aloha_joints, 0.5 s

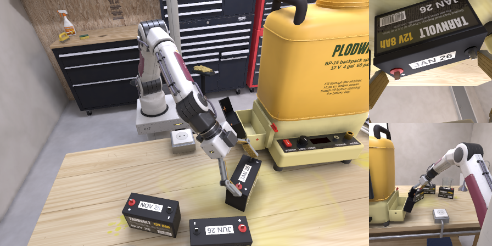R joints -15 35 83 -136 -38 117, 675 292 100, 37 54 -76, -76 64 9, 144. Camera 1050 74 635, -78 7 -62, 15 99 -7
[-0.254, 0.613, 1.451, -2.371, -0.659, 2.035, 1.00]

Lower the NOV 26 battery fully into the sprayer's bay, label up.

[-0.188, 0.531, 1.542, -2.129, -0.646, 1.871, 1.00]
